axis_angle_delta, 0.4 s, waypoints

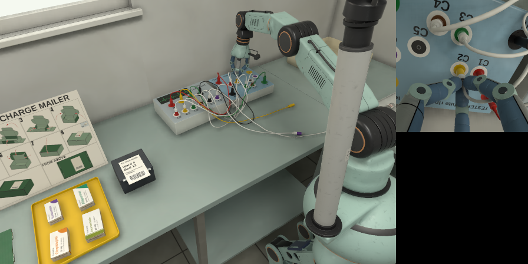R 669 -82 106, 3 12 -99, 27 96 13, 4, tips 0 -9 147, 9 5 147, -9 5 147. Base. Camera -297 667 785, 67 -35 -65, -51 -86 -6

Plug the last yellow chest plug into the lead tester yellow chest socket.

position: 0.0 0.0 -1.1; gripper: 0.0; thumb: 0.0 0.7 -0.2; index: -0.9 -0.5 -0.4; middle: 0.9 -0.5 -0.4
base: 0.0 0.0 0.0
